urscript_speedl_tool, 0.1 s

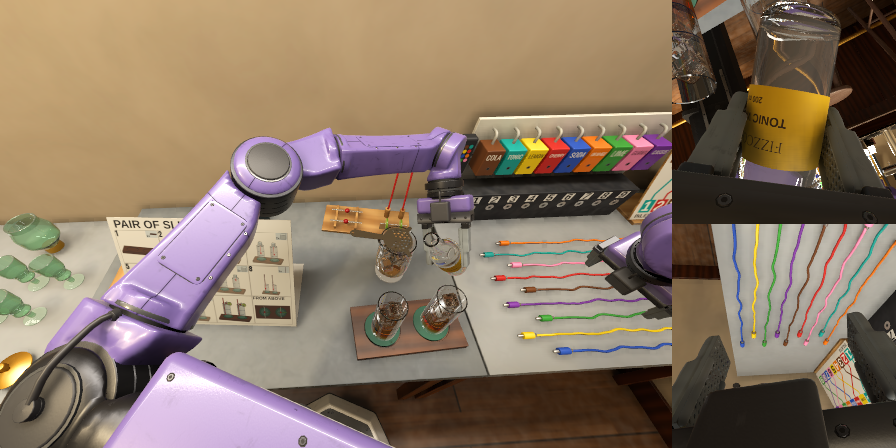R 503 422 207, 47 86 18, -35 0 94, 94. L 220 445 272, 8 69 -72, 82 -46 -34, 53. Base. Head 20 51. Camera 1537, 0 78 63, 100 0 0

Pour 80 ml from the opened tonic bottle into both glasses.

speedl(in_tool([0.000, 0.000, 0.000, 0.00, 0.00, 0.00]), a=5) # right
rq_move(0) # right
speedl(in_tool([0.168, 0.030, 0.071, -0.37, 0.44, -0.21]), a=5) # left
rq_move(138) # left
set_base([0.000, 0.000, 0.00])
set_head([0.00, 0.00])
